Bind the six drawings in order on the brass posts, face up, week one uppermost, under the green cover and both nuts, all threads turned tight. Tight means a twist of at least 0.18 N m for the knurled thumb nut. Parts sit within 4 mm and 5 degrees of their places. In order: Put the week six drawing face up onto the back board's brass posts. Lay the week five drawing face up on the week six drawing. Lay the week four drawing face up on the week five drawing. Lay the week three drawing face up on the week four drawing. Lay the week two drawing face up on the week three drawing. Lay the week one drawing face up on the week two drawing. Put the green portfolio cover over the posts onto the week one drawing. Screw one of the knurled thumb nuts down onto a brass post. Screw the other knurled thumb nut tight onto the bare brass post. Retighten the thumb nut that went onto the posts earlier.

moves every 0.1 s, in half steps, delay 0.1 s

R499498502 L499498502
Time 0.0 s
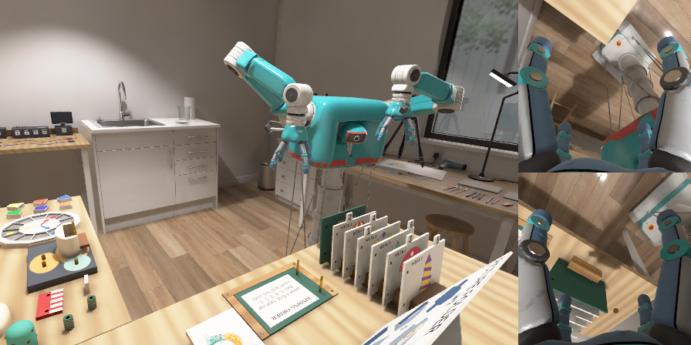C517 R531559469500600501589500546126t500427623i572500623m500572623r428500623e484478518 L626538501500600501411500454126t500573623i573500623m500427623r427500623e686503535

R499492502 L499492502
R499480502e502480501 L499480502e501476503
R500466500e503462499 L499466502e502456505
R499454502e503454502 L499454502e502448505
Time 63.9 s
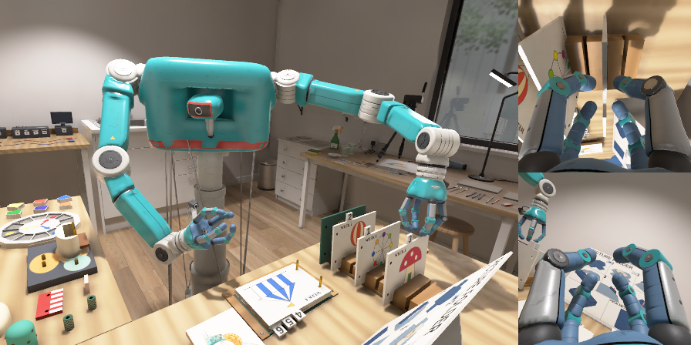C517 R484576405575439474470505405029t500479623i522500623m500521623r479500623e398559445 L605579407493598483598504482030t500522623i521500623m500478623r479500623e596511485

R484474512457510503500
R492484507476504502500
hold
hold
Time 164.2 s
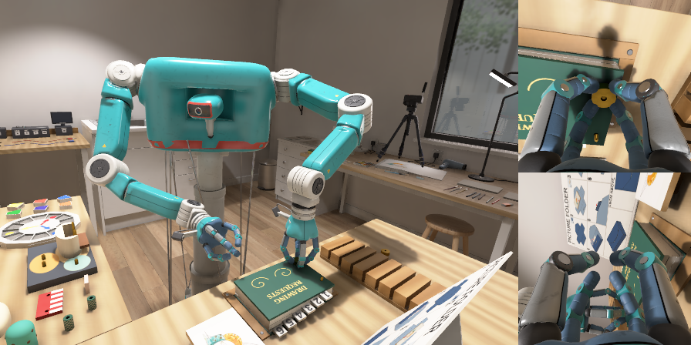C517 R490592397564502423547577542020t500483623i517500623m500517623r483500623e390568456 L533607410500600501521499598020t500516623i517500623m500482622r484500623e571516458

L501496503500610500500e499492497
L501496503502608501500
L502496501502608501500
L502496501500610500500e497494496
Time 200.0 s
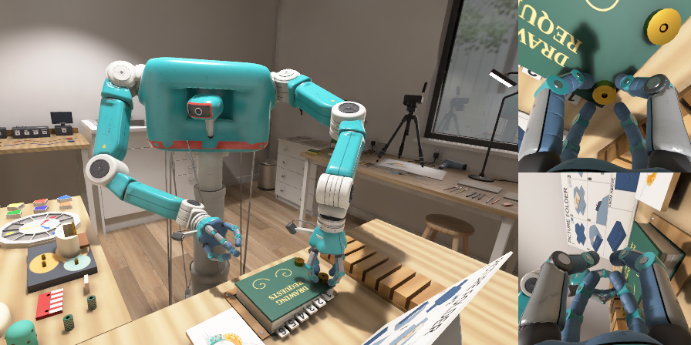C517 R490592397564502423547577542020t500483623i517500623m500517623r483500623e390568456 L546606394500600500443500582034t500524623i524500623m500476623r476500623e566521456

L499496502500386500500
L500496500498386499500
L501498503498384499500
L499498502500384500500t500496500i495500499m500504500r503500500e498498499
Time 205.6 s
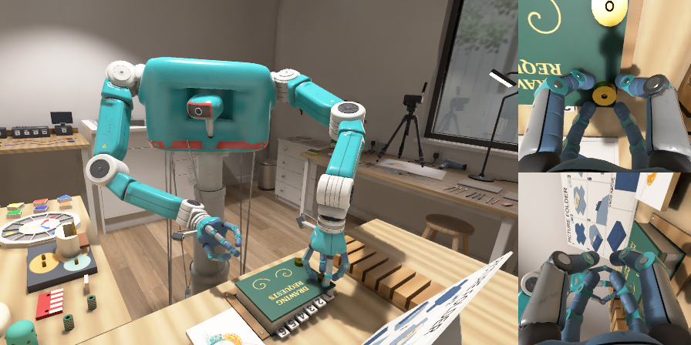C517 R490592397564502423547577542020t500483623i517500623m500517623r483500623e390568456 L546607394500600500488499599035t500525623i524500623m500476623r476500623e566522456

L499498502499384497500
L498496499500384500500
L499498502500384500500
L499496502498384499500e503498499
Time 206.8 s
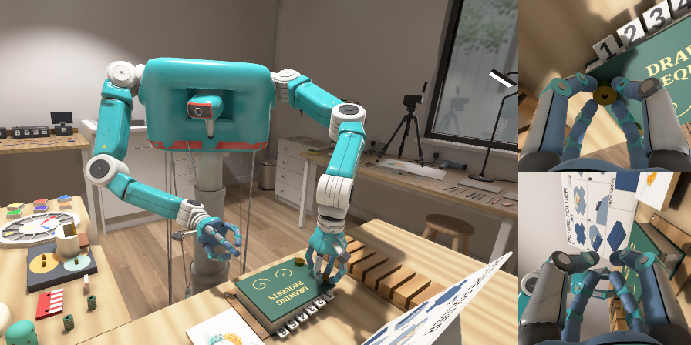C517 R490592397564502423547577542020t500483623i517500623m500517623r483500623e390568456 L546607394500600500440500420024t500519624i519500623m500481623r480500623e566522456

L501498503t500497499i498500500m500503499r502500500
Lt500493496i492500496m500509495r507500496
L500498500500508500500t500488495i486500493m500514492r513500493
L502498501500546500500t500485493i483500491m500518491r517500491
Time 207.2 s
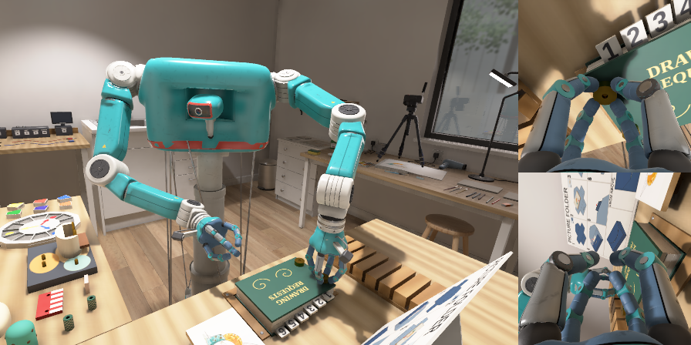C517 R490592397564502423547577542020t500483623i517500623m500517623r483500623e390568456 L546607394500600500442500419022t500518624i518500624m500483624r482500624e566522456

L502496501500588500500m500517491e499494497
L502496501500606500500
L502496501500608500500t500487494
L502496501500608500500
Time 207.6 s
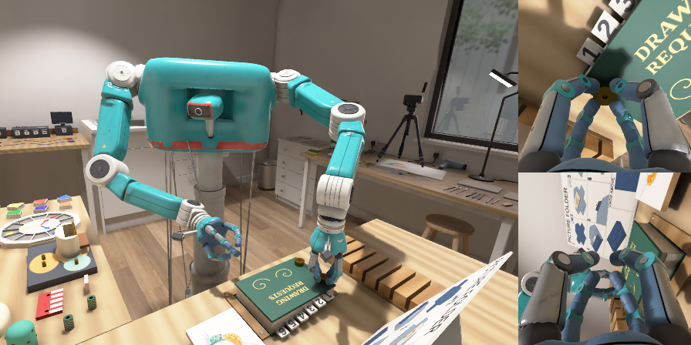C517 R490592397564502424547577542020t500483623i517500623m500517623r483500623e390568456 L546607394500600500404500471020t500517624i516500623m500484623r483500623e565522456

L503496499500610500500e497496498
L503496499500610500500
L503496499500608500500
L500496500502608501500
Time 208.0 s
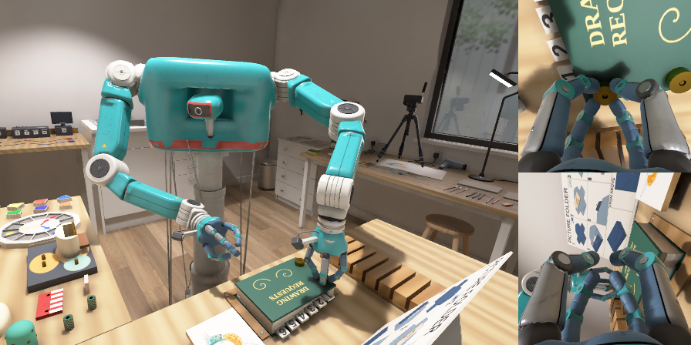C517 R490592397564502423547577542020t500483623i517500623m500517623r483500623e390568456 L546607394500600500414500551020t500517624i517500623m500484623r483500623e565522456

L500496500502610501500e496496495
L500496500500610500500
L500496500500610500500
L499496502499608502500
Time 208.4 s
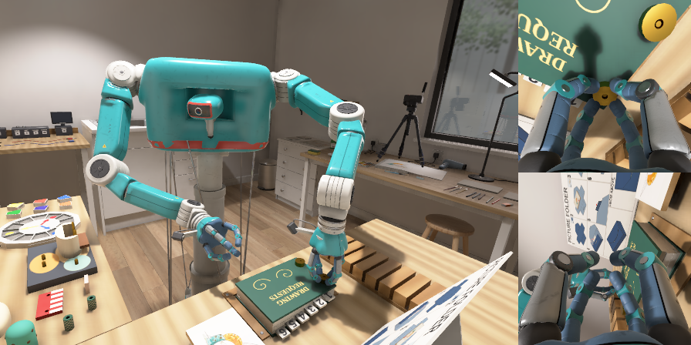C517 R490592397564502424547577542020t500483623i517500623m500517623r483500623e390568456 L546607393500600501470500595020t500517624i517500623m500484623r483500623e565521455

L499496502499608502500
L499496502500610500500e497496496
L499496502500610500500
L496496503500610500500
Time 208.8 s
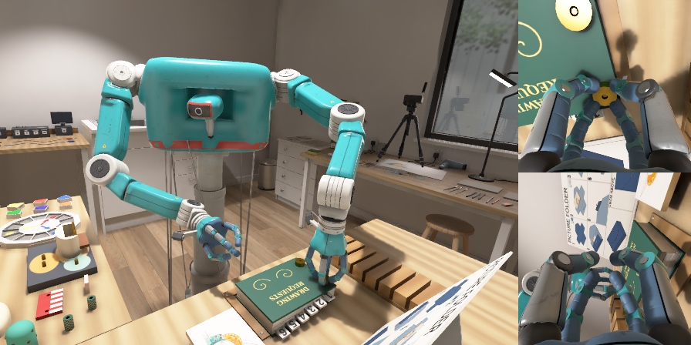C517 R490592397564502423547577542020t500483623i517500623m500517623r483500623e390568456 L546607393500600500550500587020t500517624i517500623m500484623r483500623e565521455

L498496503500610500500
L498496503500610500500e501496498
L498496503502608501500
L498496503502608501500
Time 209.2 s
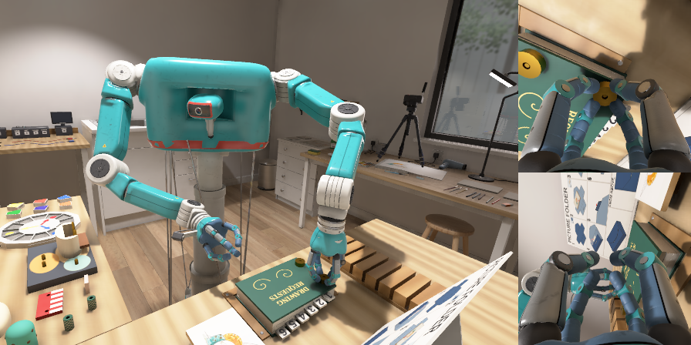C517 R490592397564502424547577542020t500483623i517500623m500517623r483500623e390568456 L546607394500600500598500521020t500517624i517500623m500484623r483500623e565521455

L498496503500610500500
L498496503500610500500e499496497
L499496502500608500500
L499496502499608502500
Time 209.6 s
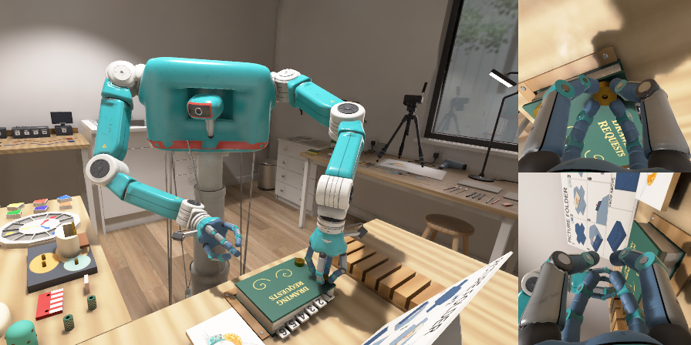C517 R490592397564502424547577542020t500483623i517500623m500517623r483500623e390568456 L546607394500600501575500434020t500517624i517500623m500484623r483500623e565521455

L501496503501610503500t500490495i488501494m500513494r512501494
L502496501500610500500t500497498i496500498m500504498r504500498e499496497
L502496501500594500500t500501500i501500500m500499500r499500500
L501496503500514500500t500502500i502500500m500498500r498500500
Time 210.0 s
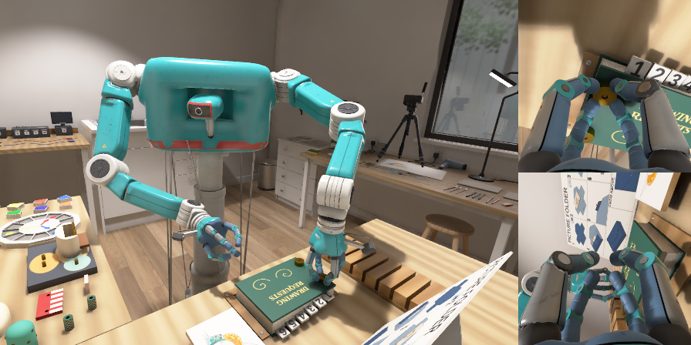C517 R490592397564502423547577542020t500483623i517500623m500517623r483500623e390568456 L546607394500600500512500401020t500517624i517500623m500483623r483500623e565521455

L499498502500430500500t500503500i503500500m500497500r497500500
L500498500500392500500t500504500i504500500m500496500r496500500
L500498500498386499500t500506500i506500500m500494500r493500500e500498500
L499498502499384497500i504500500r496500500
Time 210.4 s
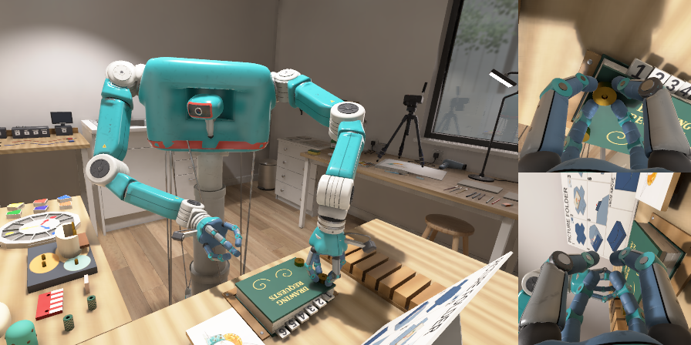C517 R490592397564502424547577542020t500483623i517500623m500517623r483500623e390568456 L546607394500600500551501414028t500521624i521500623m500479623r479500623e565521455

L501496503500384500500t500502500m500497500
L499496502500384500500t500500499e498500499
L502498501500384500500
L500498500498386499500
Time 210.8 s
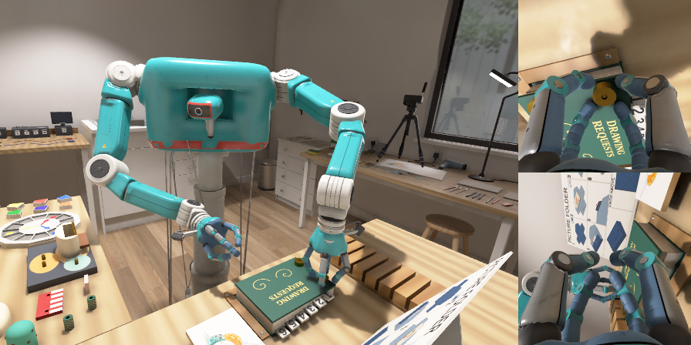C517 R490592397564502423547577542020t500483623i517500623m500517623r483500623e390568456 L546607394500600500599500484035t500524623i524500623m500476624r476500623e565521455

L499498502500386500500e500500500
L499496502500384500500
L500496500501384498500
L501498503501384498500
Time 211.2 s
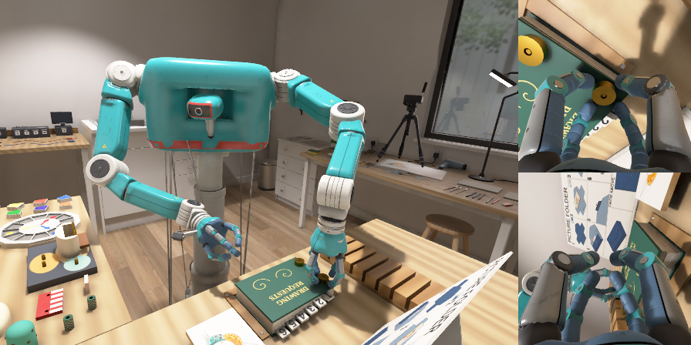C517 R490592397564502424547577542020t500483623i517500623m500517623r483500623e390568456 L546607394500600500575500566035t500524623i524500623m500476624r476500623e565522455

L499498502498384499500e500498500
L499496502498384499500
L499494502500386500500
L501498503500386500500e500500500
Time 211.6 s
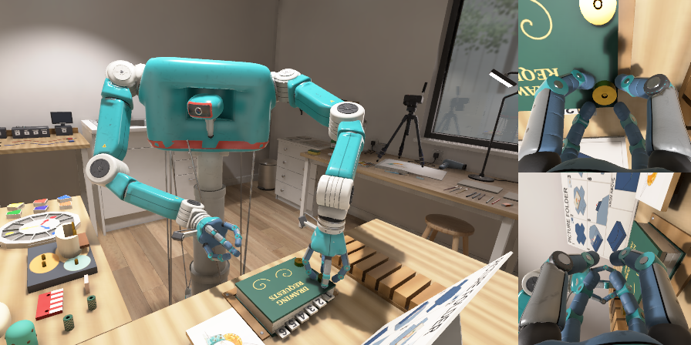C517 R490592397564502423547577542020t500483623i517500623m500517623r483500623e390568456 L546607394500600500497500600035t500524623i524500623m500476624r476500623e565522456

L499498502498384499500
L500496500498384499500
L499498502500384500500
L499496502500384500500e499498497
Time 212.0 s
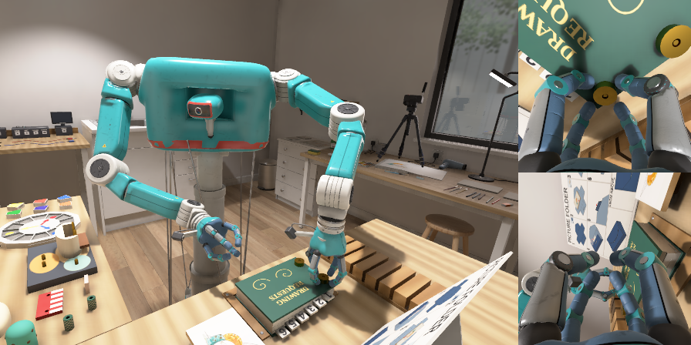C517 R490592397564502424547577542020t500483623i517500623m500517623r483500623e390568456 L546607394500600500421500561035t500524623i524500623m500476624r476500623e565522456

L499496502500386500500
L500496500498386499500
L501498503499384497500t500496500i495500500m500505500r504500500
L501498503500384500500m500506500r505500500e500500500
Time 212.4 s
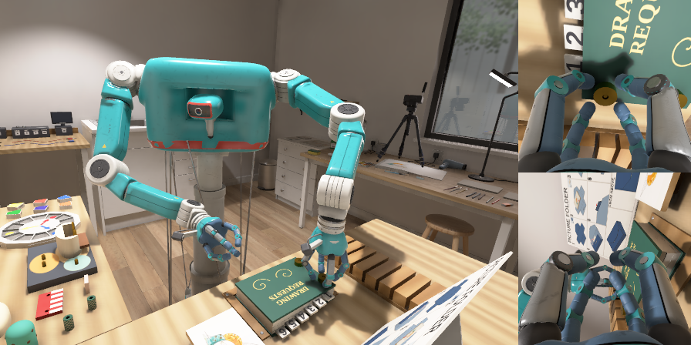C517 R490592397564502423547577542020t500483623i517500623m500517623r483500623e390568456 L546607394500600500402500479035t500524623i524500623m500476624r476500623e565522456

L499498502500392500500t500496500i495500500r505500500
L500496500500434500500t500495500i494500500m500506500r505500500
L499496502500476500500i494500500m500506500r505500500
Lt500496501i494500500m500501500r501500500
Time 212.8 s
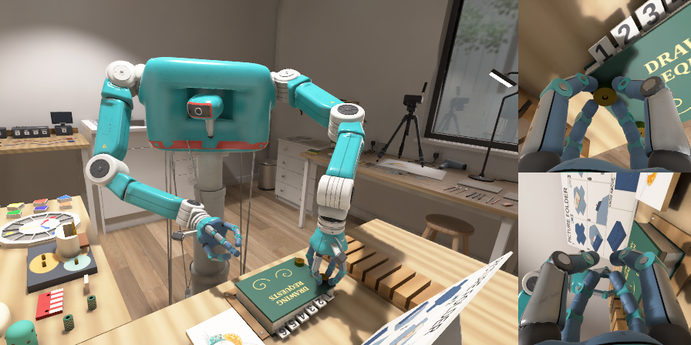C517 R490592397564502423547577542020t500483623i517500623m500517623r483500623e390568456 L546607394500600501432500426025t500519623i519500623m500481624r480500623e565522456

Lt500498499i496500498m500505498r504500498
L499498502500510500500t500494497i490500495m500512494r511500495
L501498503500550500500t500489494i483500490m500519490r519500491
L502498501500592500500t500489494r518500491
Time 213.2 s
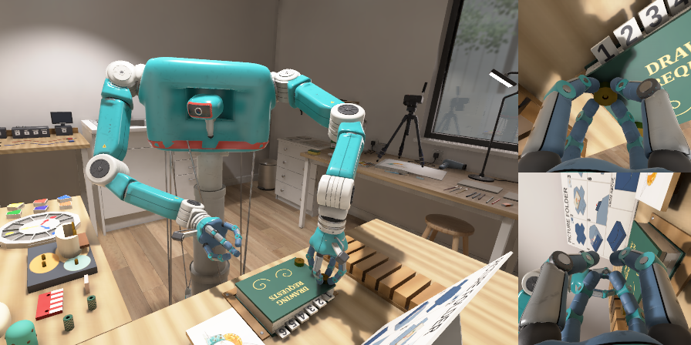C517 R490592397564502423547577542020t500483623i517500623m500517623r483500623e390568456 L546607394500600501428500430021t500518623i516500623m500483624r481500623e565522456

L500496500500610500500e498496499
L499496502500612500500
L501496503500614500500t500489494r518500491
L501496503500614500500e501496498
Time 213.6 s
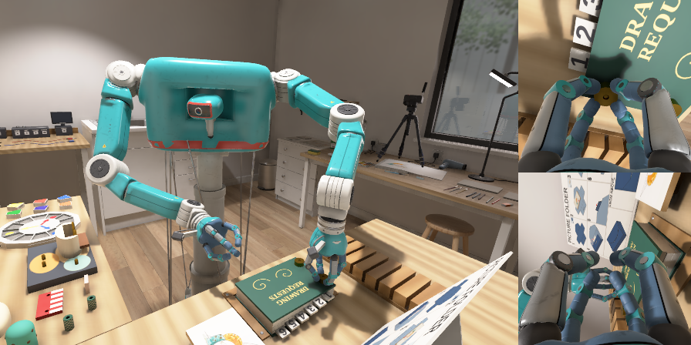C517 R490592397564502423547577542020t500483623i517500623m500517623r483500623e390568456 L546607393500600500400500494020t500517623i516500623m500484623r482500623e565522456

L501496503500614500500
L501496503502614501500t500487494i482500490m500519490r520500490
L501496503502614501500t500485492i480500488m500521488r522500488
L503496504499614502500i479500487m500522487r523500487e504494500
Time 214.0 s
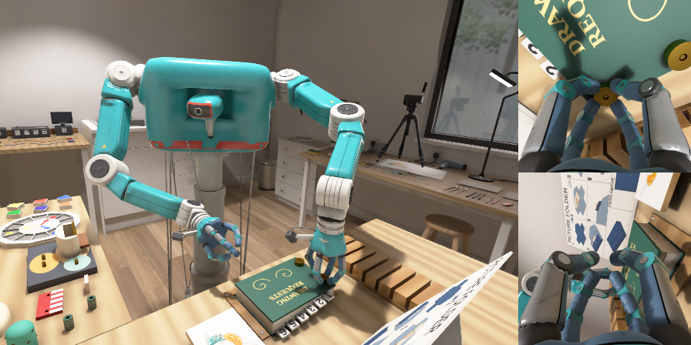C517 R490592397564502424547577542020t500483623i517500623m500517623r483500623e390568456 L546607394500600501439500580020t500517623i516500623m500484623r482500623e565522455

L503496504499614502500
L503496504500614500500t500485492
L503496504501614498500
L503496504500614500500
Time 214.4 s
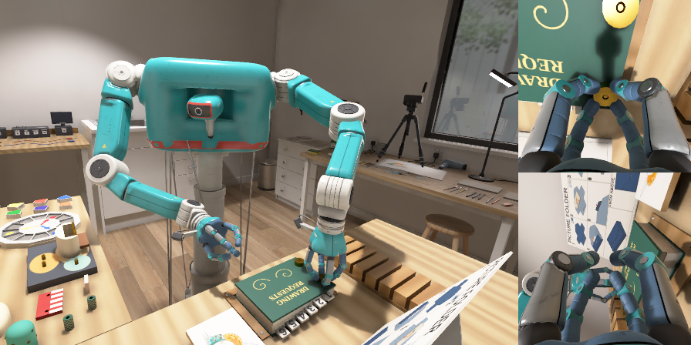C517 R490592397564502424547577542020t500483623i517500623m500517623r483500623e390568456 L546607394500600500522500598020t500517622i516500623m500484623r482500623e565522456

L503496502500614500500e501494498
L503496502500614500500
L503496502500614500500
L503496502500614500500
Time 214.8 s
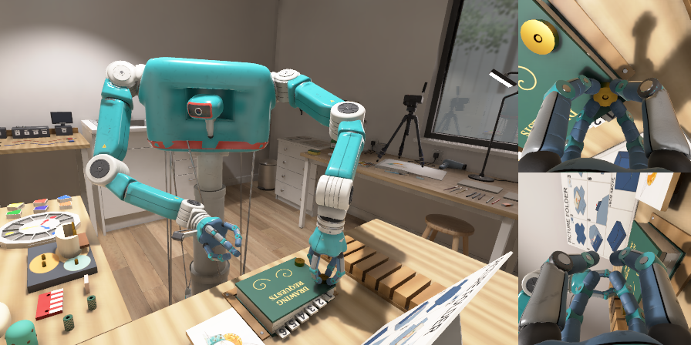C517 R490592397564502424547577542020t500483623i517500623m500517623r483500623e390568456 L546607394500600500588500547020t500517622i516500623m500484623r482500623e565522456

L503496502500614500500e499496497
L503496502500614500500
L503496502500614500500
L502494501500614500500
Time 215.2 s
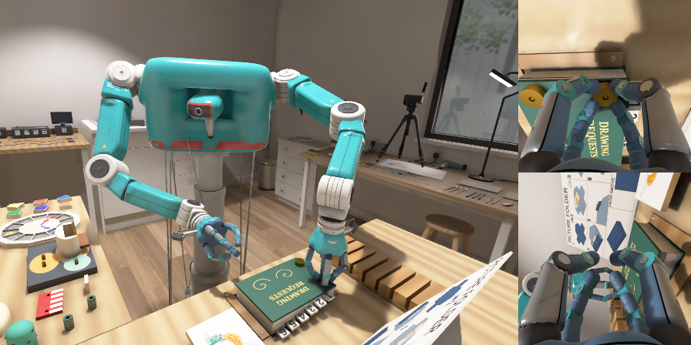C517 R490592397564502423547577542020t500483623i517500623m500517623r483500623e390568456 L546607394499600500593501463020t500517622i515500623m500483623r482500623e566521456

L502496501500614500500
L502496501500614500500t500489494i484501491m499517491r518501491e497494496
L500494500500616500500t500496499i494500498m500506498r507500498
L500496500500600500500t500501500i501500500m500499500r499500500
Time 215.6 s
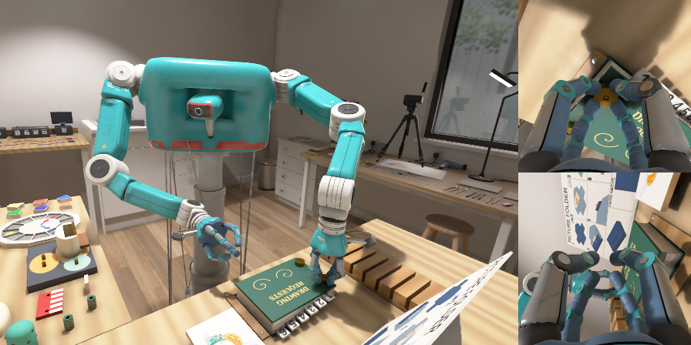C517 R490592397564502423547577542020t500483623i517500623m500517623r483500623e390568456 L546607394499600500532501405020t500517622i515500622m500484623r482500623e565521455

L499496502500518500500t500502500i502500500m500498500r498500500
L500498504498438499500t500503500i503500500m500497500r497500500
L498498503498426499500t500504500i504500500m500496500r497500500
L499498502500446500500t500506500i507500500m500494500r496500500e497496496
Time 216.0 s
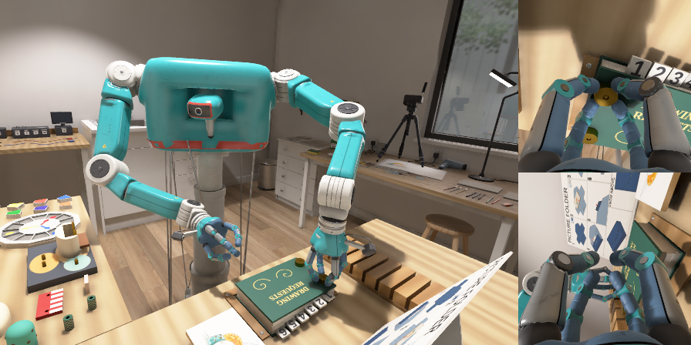C517 R490592397564502423547577542020t500483623i517500623m500517623r483500623e390568456 L546607394500600500526500403025t500519623i517500623m500481624r479500624e565521456

L499496502500458500500t500504500
L497496501500462500500t500502500r499500499
L499496502500464500500
L499498502500458500500
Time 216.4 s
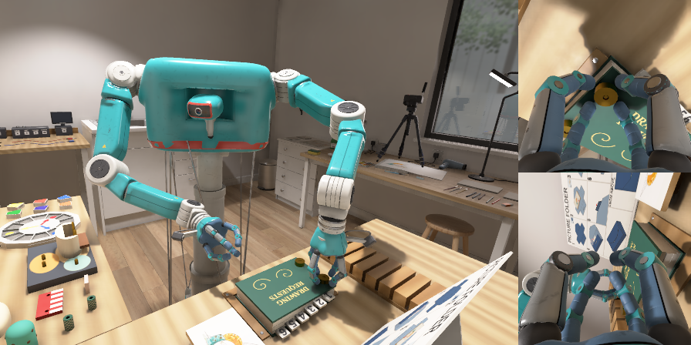C517 R490592397564502423547577542020t500483623i517500623m500517623r483500623e390568456 L546607394500600500562500421035t500524623i524500623m500476624r476500623e565521455

L499498502500430500500
L499498502500400500500
L499496502500388500500e497498496
L500496500499384497500
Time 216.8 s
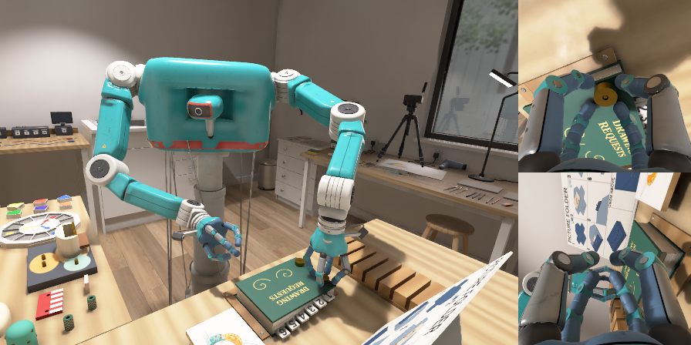C517 R490592397564502424547577542020t500483623i517500623m500517623r483500623e390568456 L546607394500600500592501460035t500524623i524500623m500475624r476500623e565522456

L500496500499384497500
L499498502500384500500
L499498502500384500500e498498499
L499498502498386499500
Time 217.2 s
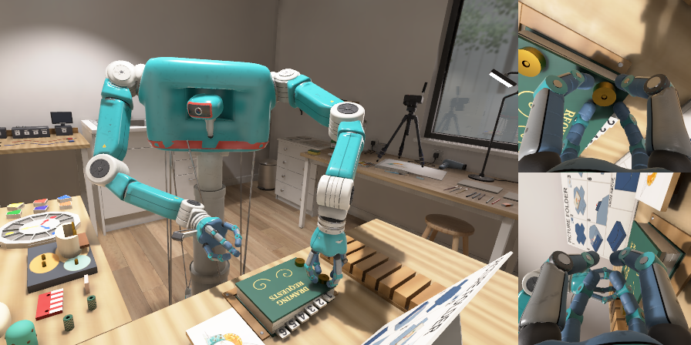C517 R490592397564502423547577542020t500483623i517500623m500517623r483500623e390568456 L546607394500600501584500555035t500524623i524500623m500475624r476500623e565521455

L499496502498386499500
L501496503500384500500
L501498503500384500500e498500499
L499498502498384499500
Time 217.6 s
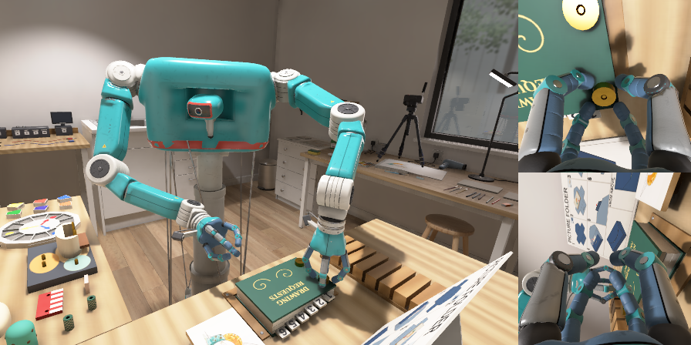C517 R490592397564502424547577542020t500483623i517500623m500517623r483500623e390568456 L546607394500600501512499599035t500524623i524500623m500475624r476500623e565522456

L498496499498384499500
L501498503500384500500
L499496502500384500500e499496497
L499496502500386500500
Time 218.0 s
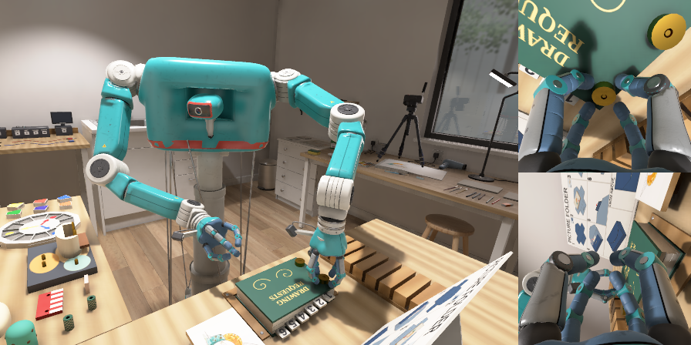C517 R490592397564502424547577542020t500483623i517500623m500517623r483500623e390568456 L546607394500600501431499572035t500524623i524500623m500475624r476500623e565522455

L500496500498386499500
L501498503498384499500
L501496503500384500500
L499496502500384500500t500496500i497500500m500505499r503500500e497498496
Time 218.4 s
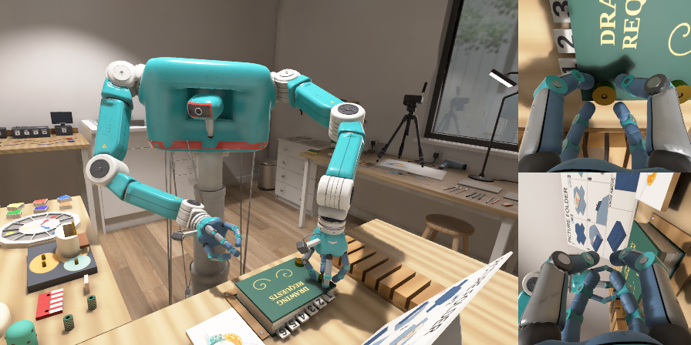C517 R490592397564502424547577542020t500483623i517500623m500517623r483500623e390568456 L546607394500600500400500493035t500524623i524500623m500475624r476500623e566523456

L500498500501384498500i496500500m500506499r504500500
L500496500498392499500t500496500
L499498502498434499500t500496500i496500500m500505500r504500500
L501498503500478500500t500496500i496500500m500504500r504500500
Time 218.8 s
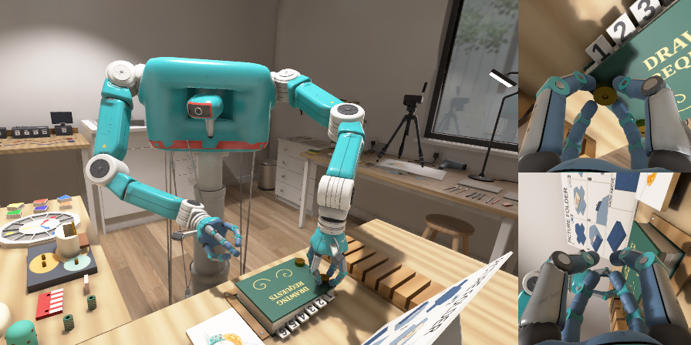C517 R490592397564502423547577542020t500483623i517500623m500517623r483500623e390568456 L546607394500600500436500423026t500520623i521500623m500480623r480500623e565522456

Lt500495500i496500500m500504500r504500500
Lt500501500i496500500m500502500r504500500
L501496503500508500500t500496498i495500498m500505498r505500498
L502498501500548500500t500490495i487500494m500514493r513500494
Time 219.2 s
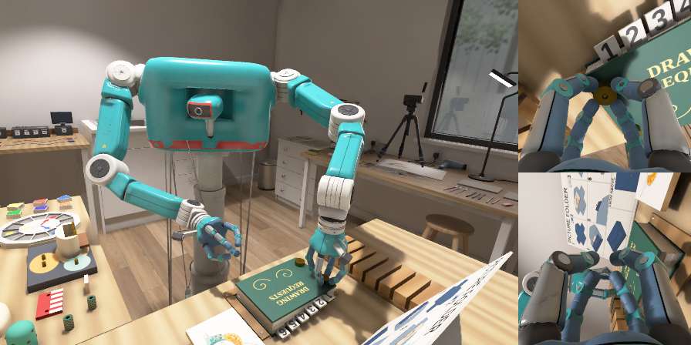C517 R490592397564502423547577542020t500483623i517500623m500517623r483500623e390568456 L546607394500600500439500421023t500519624i518500623m500482623r482500623e565523456

L503498499500590500500t500483491i480500488m500521488r520500488
L502496501500610500500i479500488m500521488r522500487e499494497
L502496501500610500500i481500489
L502496501500584500500r521500488
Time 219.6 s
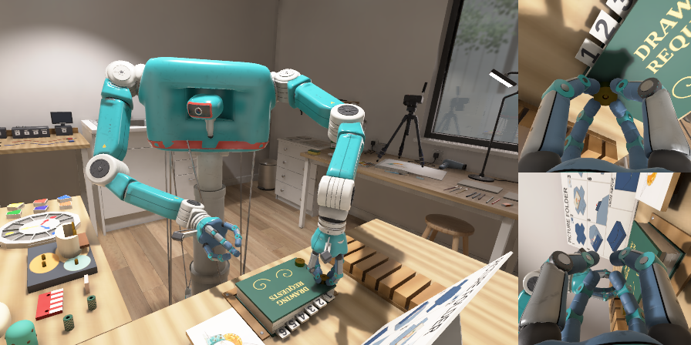C517 R490592397564502424547577542020t500483623i517500623m500517623r483500623e390568456 L546607394500600500406500466020t500517623i516500622m500484622r483500622e565522456

L501496503500458500500
hold
L499496502
hold
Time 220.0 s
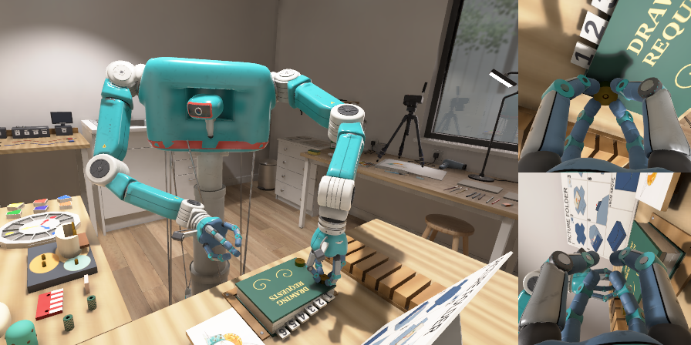C517 R490592397564502424547577542020t500483623i517500623m500517623r483500623e390568456 L546607394500600501406500467019t500518623i516500622m500485622r483500622e565523456

hold
L499496502498516499500t500480489i475501484m500525484r526501483
L499494502498534499500t500478487i473501482m500527482r528501481
L500494500498538499500i473501482r528501481
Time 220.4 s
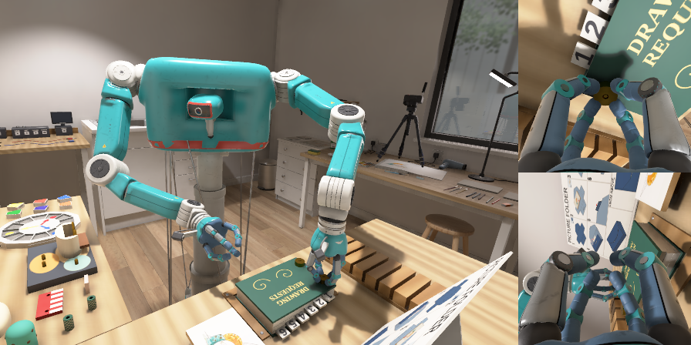C517 R490592397564502423547577542020t500483623i517500623m500517623r483500623e390568456 L546607394500600500404500472019t500518623i516500622m500485622r483500622e565523456

L500494500500536500500i473501482r528501481
L499494502500522500500
L501496503500508500500
L501496503
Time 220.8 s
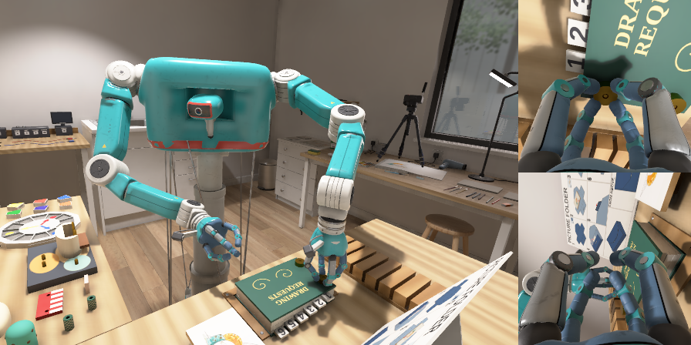C517 R490592397564502423547577542020t500483623i517500623m500517623r483500623e390568456 L546607393500600500400500496019t500518623i516500622m500485622r484500622e565523456

hold
Lt500483491i479501487m500521487r522501487
Lt500494498i492500497m500508497r508500497
L499494502t500501500i501500500m500499500r499500500
Lt500502500i502500500m500498500r498500500
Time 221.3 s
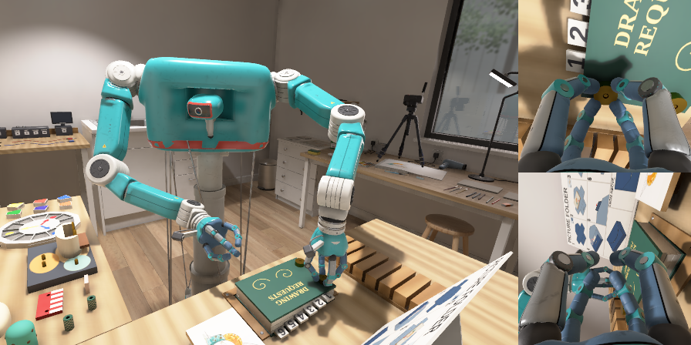C517 R490592397564502423547577542020t500483623i517500623m500517623r483500623e390568456 L546607393500600500400500496021t500519623i517500623m500484623r482500623e565523456

Lt500503499i503500499m500497499r497500499
Lt500503499i504500499m500496499r497500499
Lt500506500i508500500m500490500r493500500
Lt500505500i507500501m500492501
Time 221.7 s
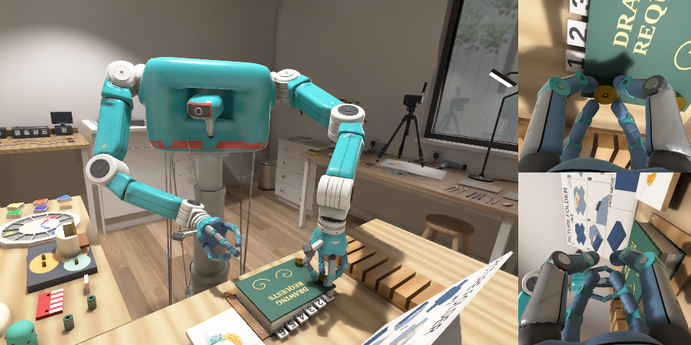C517 R490592397564502423547577542020t500483623i517500623m500517623r483500623e390568456 L546607393500600500400500497030t500523623i522500622m500480622r479500622e565523456

L499498502r495500501
Lt500501500m500497501
hold
L499494502
L496488503r499500500
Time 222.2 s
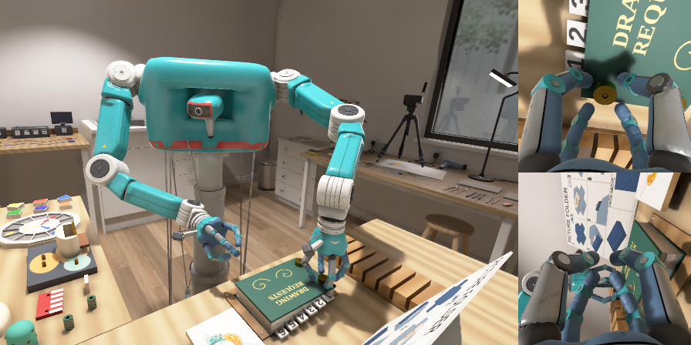C517 R490592397564502423547577542020t500483623i517500623m500517623r483500623e390568456 L546607393500600500400500497039t500527623i526500623m500474623r474500623e565523456

L495472504e512478500
L491460511
L477468533
L462484556
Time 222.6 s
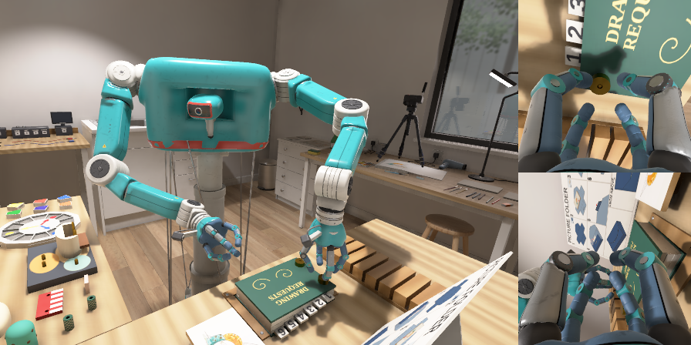C517 R490592397564502424547577542020t500483623i517500623m500517623r483500623e390568456 L544601395500600500400500497040t500527623i526500623m500474623r473500623e568519456

L455496564
L457504561
L470518541
L487530520e494512499
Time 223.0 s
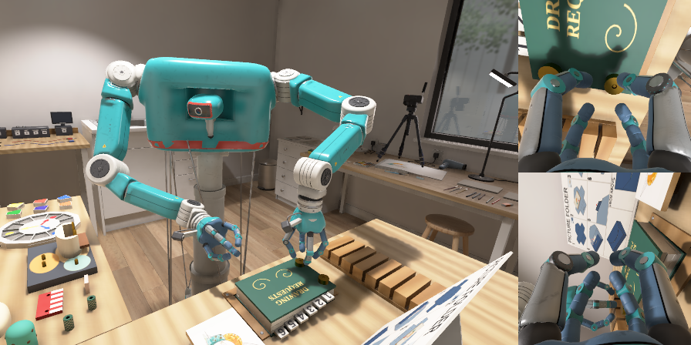C517 R490592397564502424547577542020t500483623i517500623m500517623r483500623e390568456 L534602408500600499400500497040t500527623i526500623m500474623r473500623e574518460

L493528508
L499516502t500496500i497500500m500504500r504500500
Li496500500m500505500
Lt500495500i496500500m500505500r504500500
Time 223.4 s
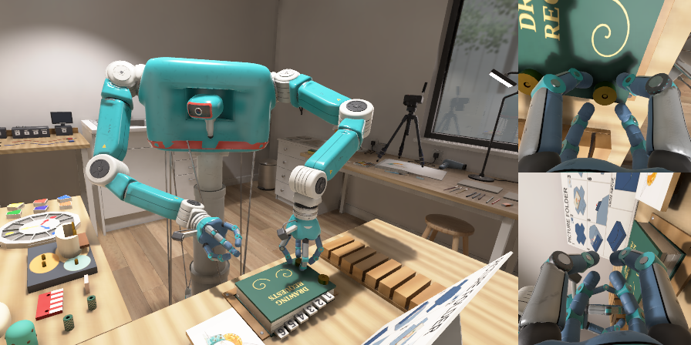C517 R490592397564502423547577542020t500483623i517500623m500517623r483500623e390568456 L534607409500600500400500497035t500524623i525500623m500476623r475500623e573520460

Lt500495500i496500500m500505500r505500500
Lt500496500i496500500m500505500
Lt500495500i496500500m500505500r504500500
Lt500495500i496500500m500505500r505500500
